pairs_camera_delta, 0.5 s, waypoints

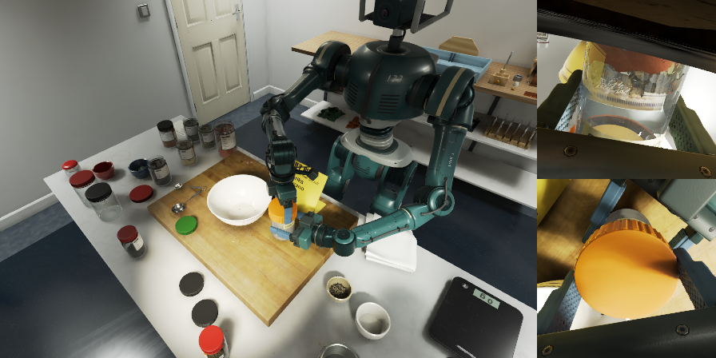R 44 89 876, 4 75 66, 25 63 -73, 85. L 40 133 920, -83 -22 52, -54 57 -62, 75. Base. Camera 809, -4 -74 -67

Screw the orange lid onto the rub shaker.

R: position x=+0 y=+0 z=+1 rotation rx=+2.1 ry=+33.5 rz=+29.7 grip=-9 | L: position x=+0 y=+1 z=-1 rotation rx=-0.1 ry=+0.0 rz=-0.4 grip=-10 | base forward=+0 left=+0 turn_left=+0.0
